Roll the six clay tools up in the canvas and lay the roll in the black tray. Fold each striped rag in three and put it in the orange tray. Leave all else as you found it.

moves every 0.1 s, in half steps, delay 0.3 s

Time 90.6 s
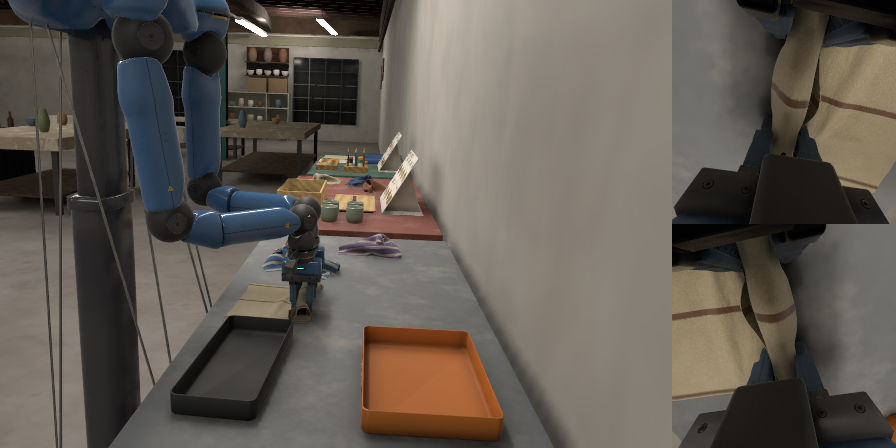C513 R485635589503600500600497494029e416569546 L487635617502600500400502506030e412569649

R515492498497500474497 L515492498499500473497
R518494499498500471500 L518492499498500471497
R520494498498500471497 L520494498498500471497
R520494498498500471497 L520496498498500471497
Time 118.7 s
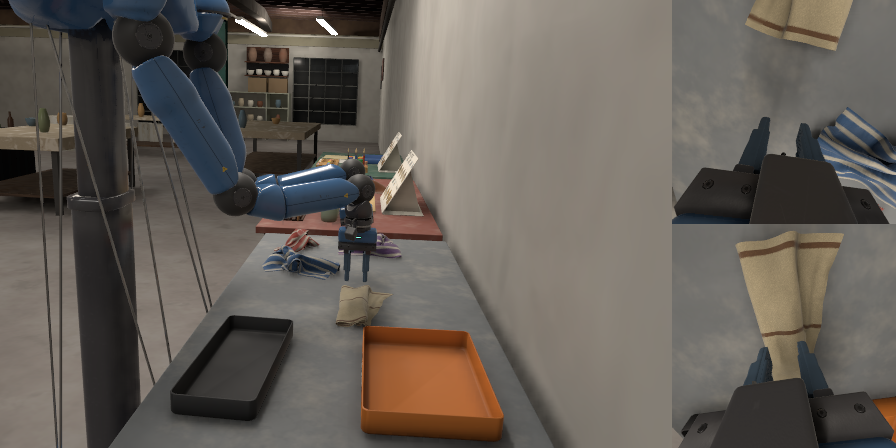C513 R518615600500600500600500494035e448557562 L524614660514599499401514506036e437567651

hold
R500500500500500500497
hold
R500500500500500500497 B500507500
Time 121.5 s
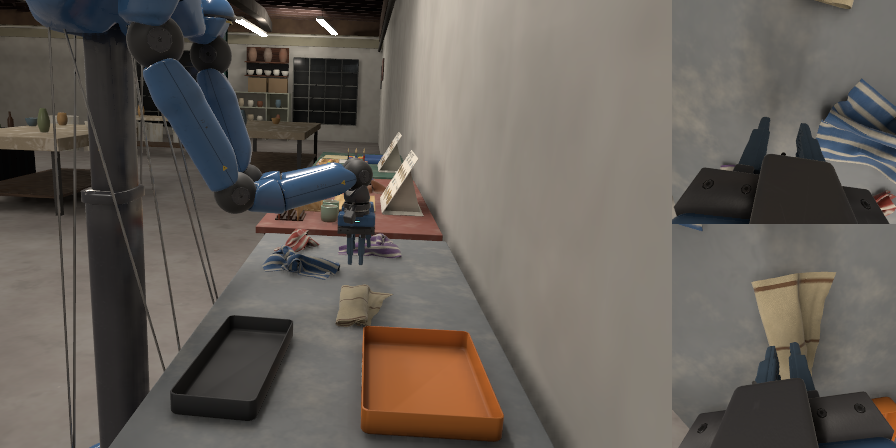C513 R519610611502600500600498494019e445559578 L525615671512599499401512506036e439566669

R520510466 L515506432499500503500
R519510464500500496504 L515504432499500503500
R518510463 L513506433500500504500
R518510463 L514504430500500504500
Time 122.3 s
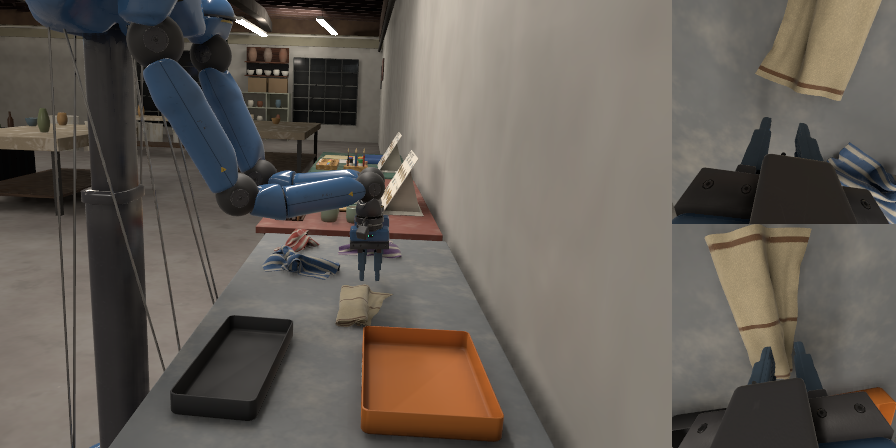C513 R527615595505600500600495494027e448559572 L532618640506600501400506506033e451561659

R516540487 L503534443498500505500
R513548495 L499544453500500504500
R506550499 L497548470
R502548499 L499546487
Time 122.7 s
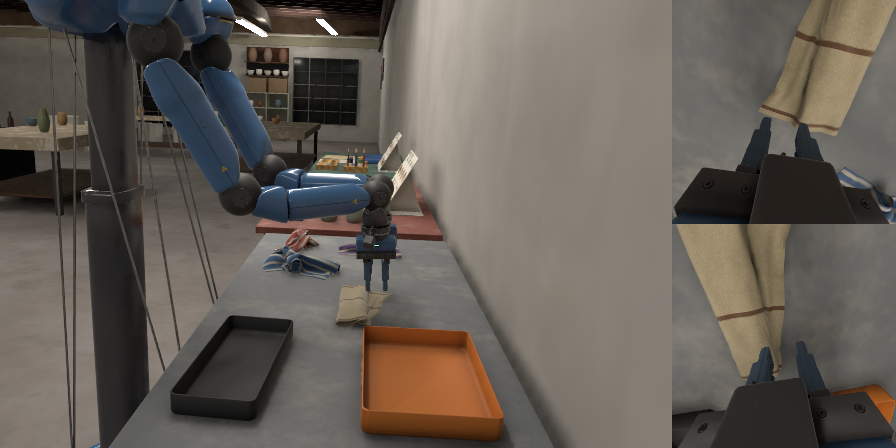C513 R531620588507600500600493494031e450559570 L535621625502600500400502506033e458556652

R500536500 L500536496
R498524501 L500526500
R498518501 L498520501
R500514500 L500512500
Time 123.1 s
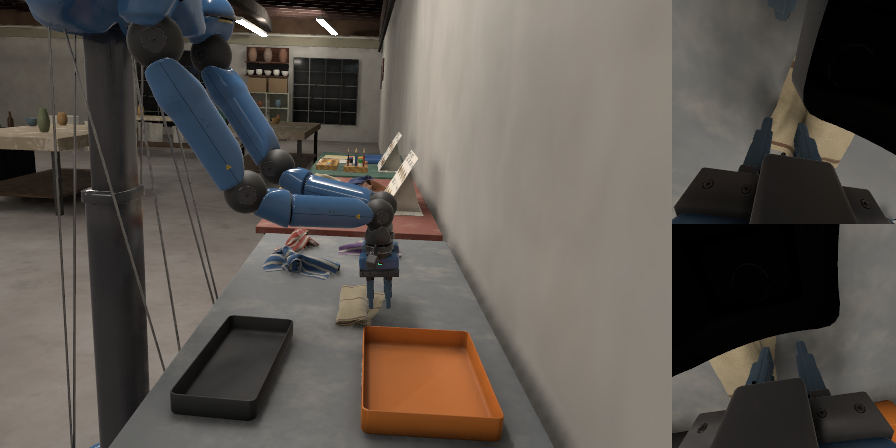C513 R533631587507600500600493494031e453557570 L535631618500600501400500506030e463552647

R500508500 L500506500
hold
R504502500
R508502498
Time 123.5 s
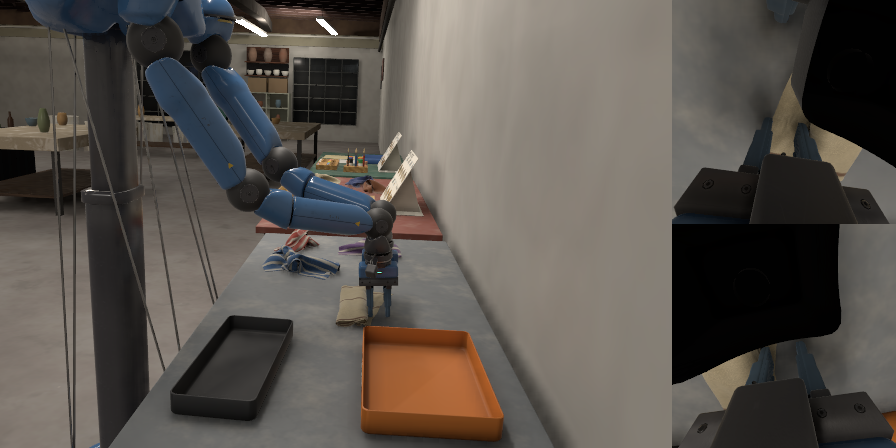C513 R533636587507600500600493494031e454556571 L535636618500600501400500506030e465551647

R512502498
R517502498
R519502497
R520502496
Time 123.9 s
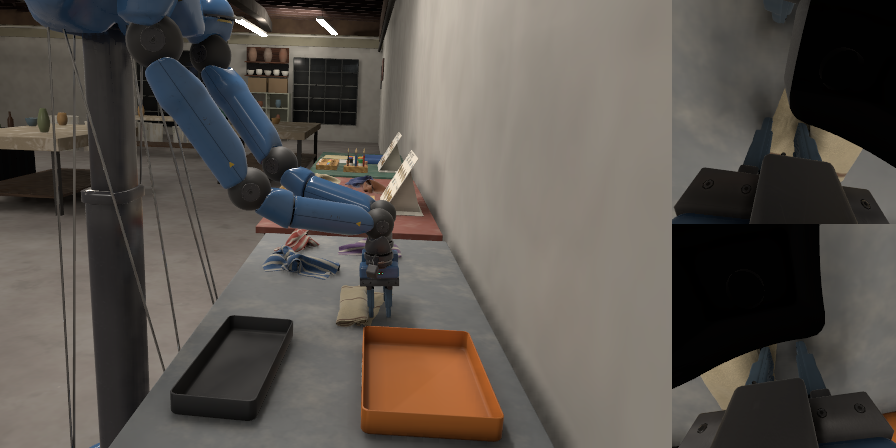C513 R534636587507600500600493494031e455555571 L535636618501600500400501506030e465550647

R520502496
R519502497
R516504496
R514504497
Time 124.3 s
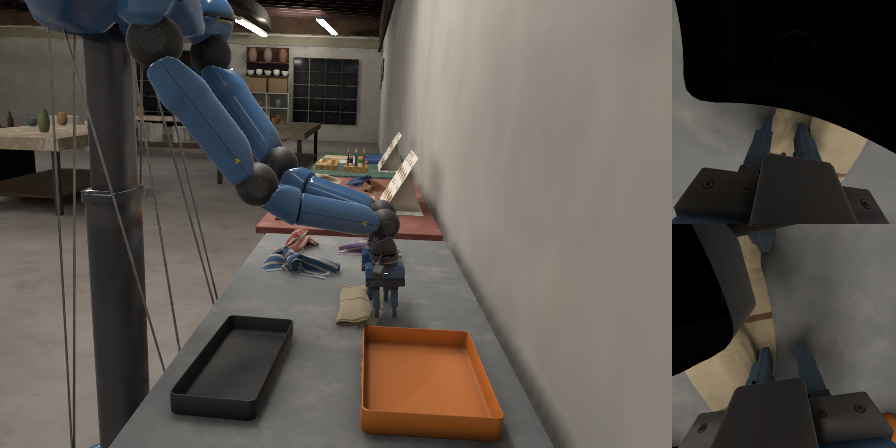C513 R538636587507600500600493494031e459552571 L535636618501600500400501506030e465550647

R510504497
R508504498
hold
hold
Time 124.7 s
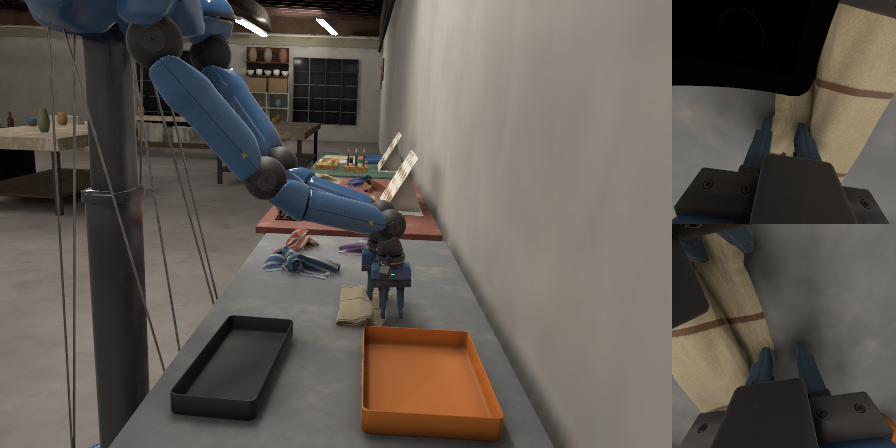C513 R541636586507600500600493494031e464549572 L535636618501600500400501506030e465550647

hold
R497498499499500503497
R493492499
R486488499499498503500
R473490497500498504500
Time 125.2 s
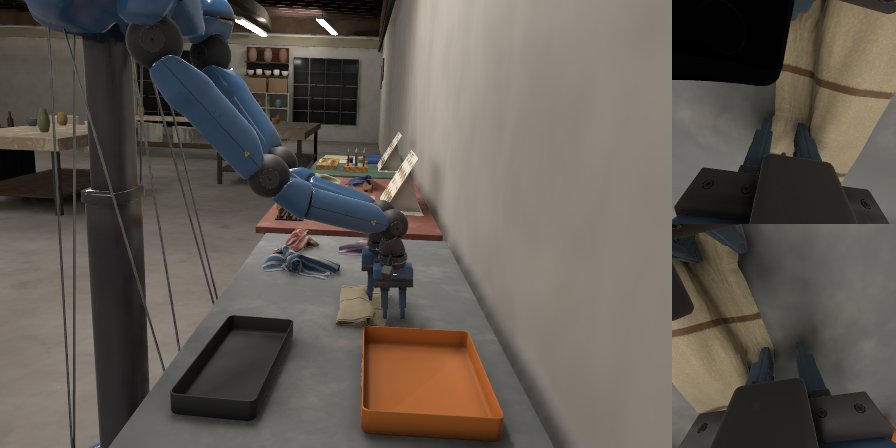C513 R542636586507600500600493494031e465548572 L535636618501600500400501506030e465550647

R467496498501500506500
R467504498502500508500
R481510499501500506500
R493512499
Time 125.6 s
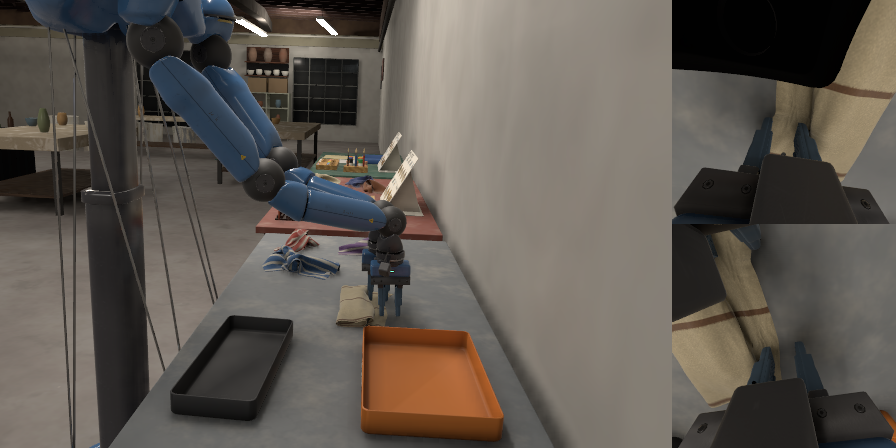C513 R539634585504600500600496495028e461551571 L535636618500600500400500506030e465551647

R497510499
R500508500
hold
R500502500500500500495 L500502500500500500496
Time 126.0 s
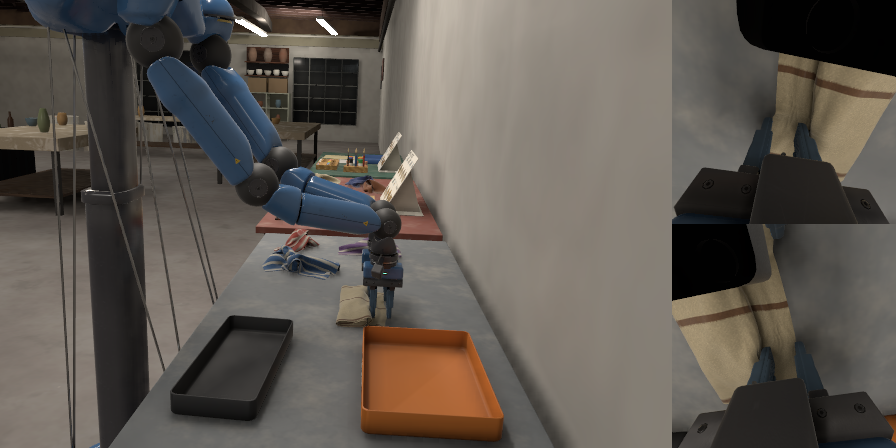C513 R534635585500600500600500494028e459553570 L535636618500600500400500506030e465551647

R497502499 L498502501
L497504499501500502490
R497502499500500500490 L496504500501500502490
R496502500
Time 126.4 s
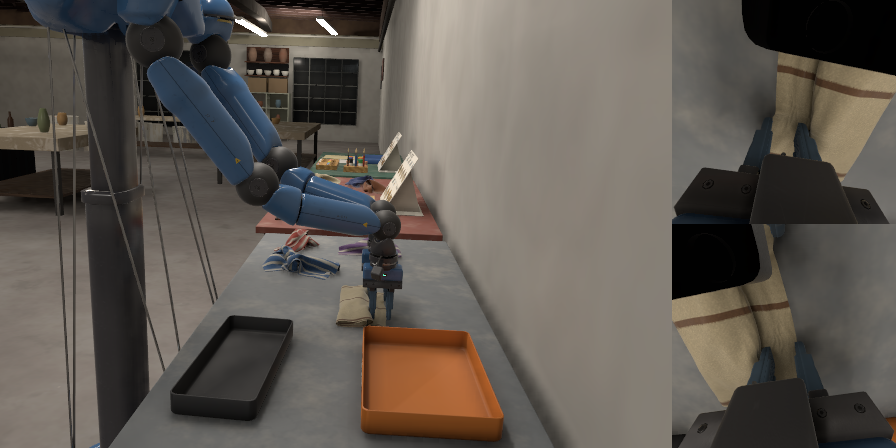C513 R534636585500600500600500494028e459553570 L535636618501600500400501506030e465550647

L494502501
R496502500500500500496 L494502501500500500494
hold
R497502499500500500497 L496504500500500500497
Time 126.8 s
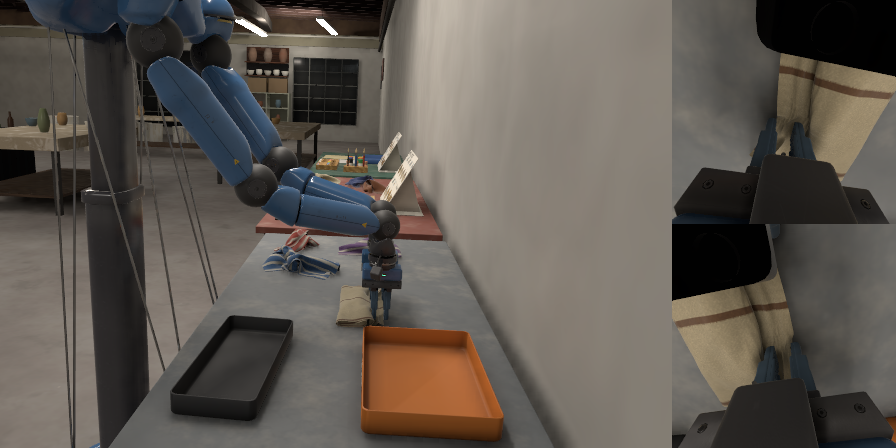C513 R533636585501600500600500494018e458553570 L535636618500600501400500506020e465550647

R497502499 L494504501
R496502500501500502494 L494502501500500500494
R494502501499500503494 L494502501500500500494
R494504501 L492502502
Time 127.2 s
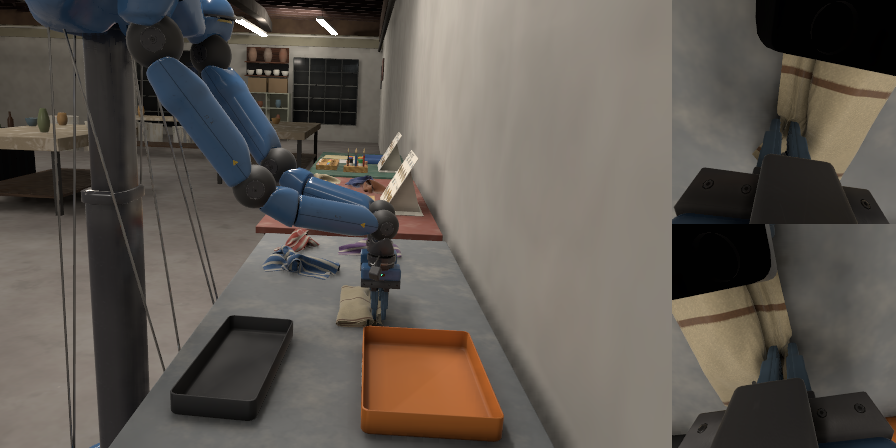C513 R533636585501600500600499494011e457554570 L534636618500600500400500505011e464551647

R496502500500500500500
hold
hold
hold
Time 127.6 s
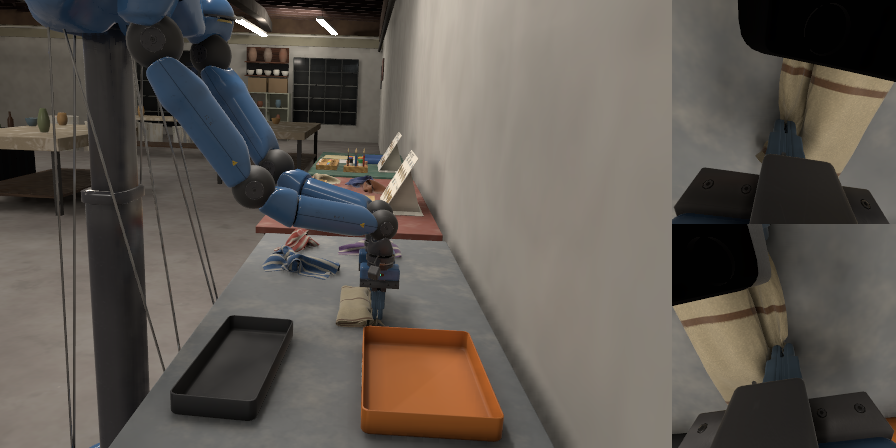C513 R532636585500600500600500494002e457554570 L533636618501600500400501505002e462553648

R497492499 L498492501
R496480500499500498500 L497478499
R496464500500500496500 L497462499501500497500
R493450499500500496500 L496452500500500496500
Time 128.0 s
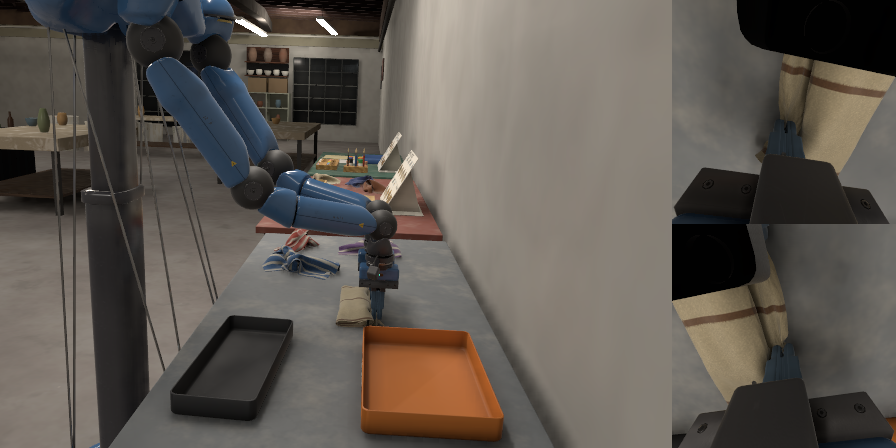C513 R531636585500600500600500494002e456555570 L532636618501600500400501505002e462553648

R487446498499500494500 L491446500499500494500
R484446500499500494500 L485446502501500493500
R478446501500500491500 L480448502500500491500
R475448500500500491500 L476450502500500491500
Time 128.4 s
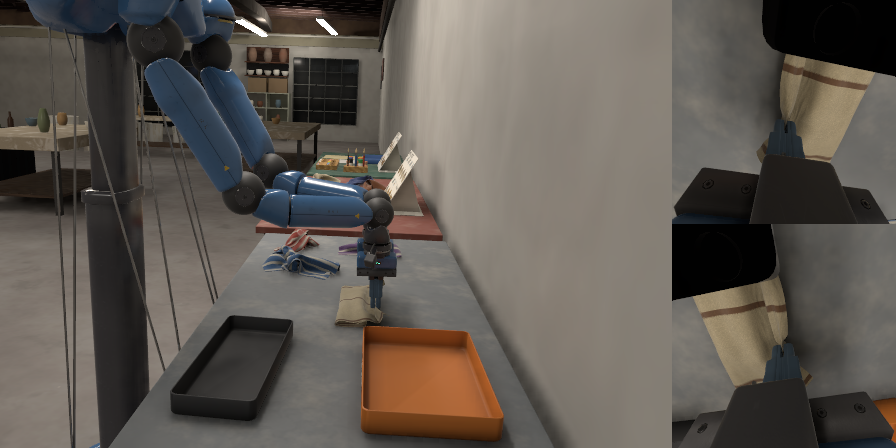C513 R530627585503600500600497494002e451558569 L532627618503600500400503505002e458556649

R469454501500500491500 L469454501500500491500
R464460501500500491500 L464458501500500491500
R458466503498500492500 L458464503501500493500
R452472504499500494500 L452470504500500496500
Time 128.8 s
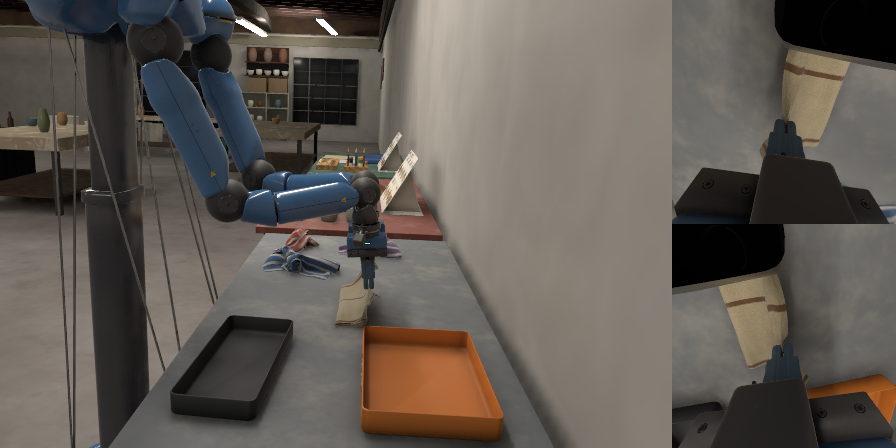C513 R525615585510600500599490494002e442562568 L527615618510600500401510505002e450560652

R447478504 L447478504500502496500
R445484503499500498500 L446486502
R444492501 L445492503
R444498501 L443496504500500500500
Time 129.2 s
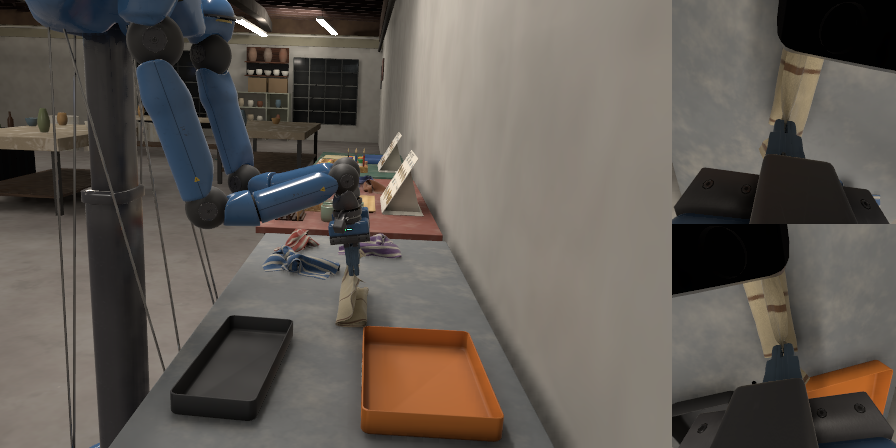C513 R515608586516599499599484494002e432566567 L517608619515599499401515506002e440565655

R443504504 L443504504
R443508504501500502500 L443510504
R443512504 L443512504499500503500
R443514504500500504500 L444512501500500504500
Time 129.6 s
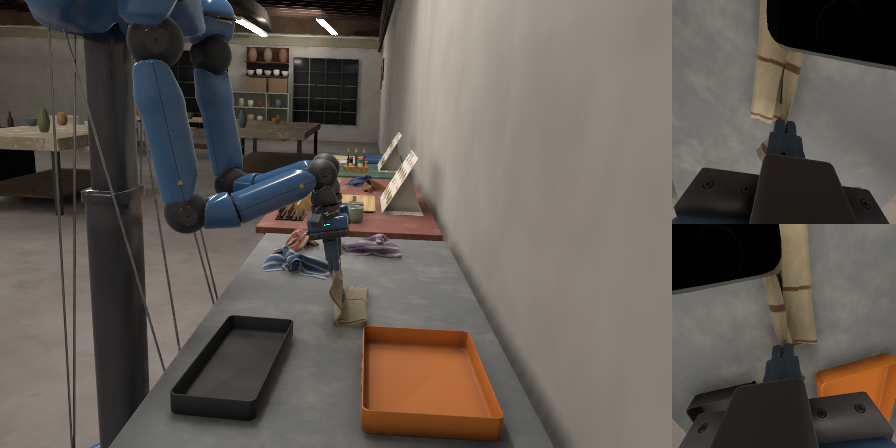C513 R503606586516599499598484494002e420568564 L504606619517599499402517506002e429568659

R443514504 L445514503500500504500
R443516504500500504500 L443514504500500504500
R442516502500500504500 L443514504
R442514502500500504500 L443514504500500504500
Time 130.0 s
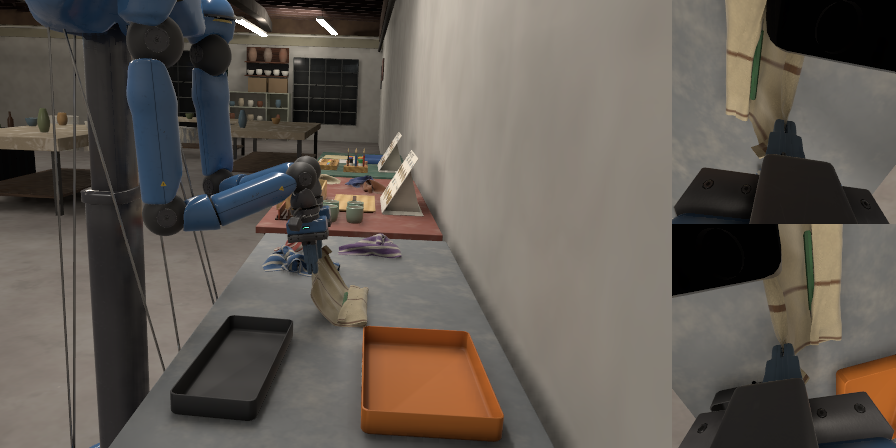C513 R490609587515599499599485494002e410569561 L492609620515599499401515506002e420569664

R445512503500500504500 L445514503
R449512503500500504500 L449512503500500504500
R458510503 L456510504500500504500
R465508503501500502500 L464510501500500504500
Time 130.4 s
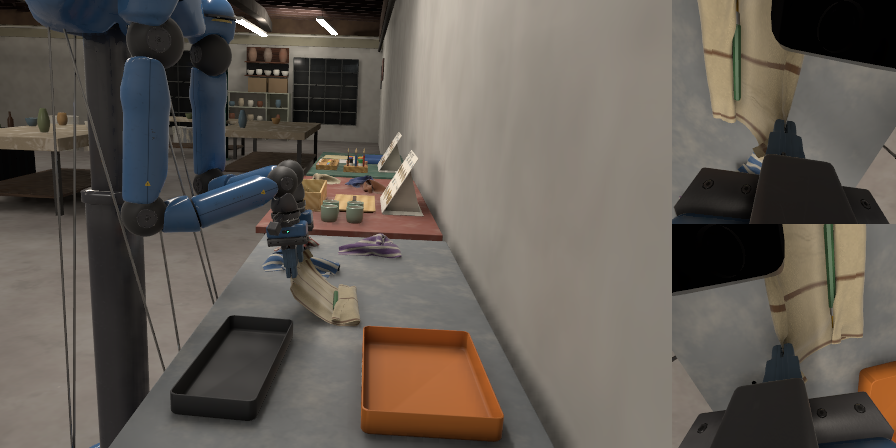C513 R477612588512599499599488494002e399569557 L479612621512599500401512506002e412569670

R473506501502500504500 L473508501
R479506500 L482504501
L489502501
hold
